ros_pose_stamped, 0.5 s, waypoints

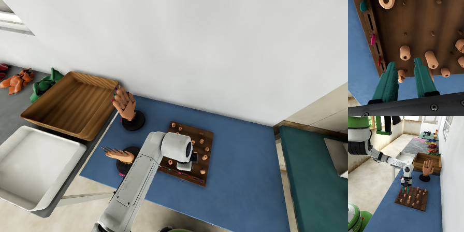R 612 152 877, 1 -28 -96, 100 2 0, 29. Base. Head 10 59. Camera 509 207 1439, 51 9 -86, 17 -99 0
pose: {position: {x: 0.6119, y: 0.1517, z: 0.8771}, orientation: {x: 0.695, y: 0.705, z: -0.097, w: 0.100}}
gripper: {position: 0.0293}
base: {forward: 0.0000, left: 0.0000, turn_left: 0.000}
head: {pan: 0.173, tilt: 1.029}

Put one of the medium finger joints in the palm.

pose: {position: {x: 0.6122, y: 0.1519, z: 0.8412}, orientation: {x: 0.695, y: 0.705, z: -0.097, w: 0.100}}
base: {forward: 0.0002, left: 0.0001, turn_left: 0.000}
head: {pan: 0.171, tilt: 1.028}
